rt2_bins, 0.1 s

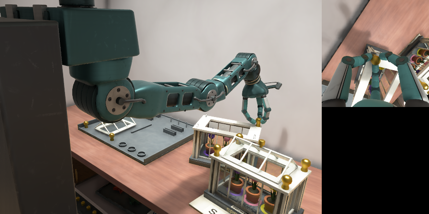R 724 -141 183, -5 -29 -96, -99 -9 8, 21, tips 0 -18 153, 17 10 153, -16 9 152. Base. Camera -274 -434 573, 74 58 -34, 62 -78 2

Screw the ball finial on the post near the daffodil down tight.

0 128 128 128 128 128 154 215 128 127 128 129 129 128 127 129 128 128 128 128
